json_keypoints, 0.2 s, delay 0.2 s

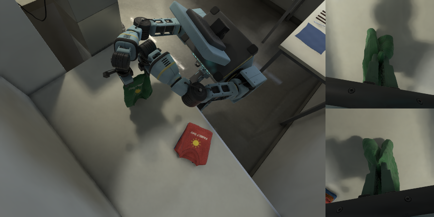R 618 -106 245, 0 0 -100, 0 -100 0, 7. L 483 -108 245, 0 -1 -100, -1 100 -1, 7. Base. Camera 779 396 1117, -27 -29 -92, -84 53 8
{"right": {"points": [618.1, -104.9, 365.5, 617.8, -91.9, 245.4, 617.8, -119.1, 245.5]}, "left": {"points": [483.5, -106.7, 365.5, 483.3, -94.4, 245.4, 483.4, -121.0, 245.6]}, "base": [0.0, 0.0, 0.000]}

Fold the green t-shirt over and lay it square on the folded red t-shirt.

{"right": {"points": [619.8, -110.5, 374.2, 621.9, -94.5, 254.4, 618.2, -122.0, 253.9]}, "left": {"points": [486.7, -95.6, 373.7, 488.8, -81.5, 253.9, 485.5, -106.3, 253.6]}, "base": [0.1, 0.0, 0.000]}
